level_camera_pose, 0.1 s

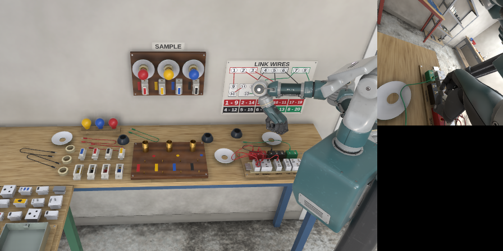R 422 953 1146, -4 99 -15, 78 -7 -62, 4, tips 18 33 106, 18 61 108, 6 43 74, -10 41 66, -21 39 60. Base. Camera 1916, 2 63 78, 100 -3 0
R606738536496599485578493438004t500500500i500500500m500500500r500500500l500500500 B500500500

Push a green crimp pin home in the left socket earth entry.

R603738538500598483592493460004t500499500l501500500
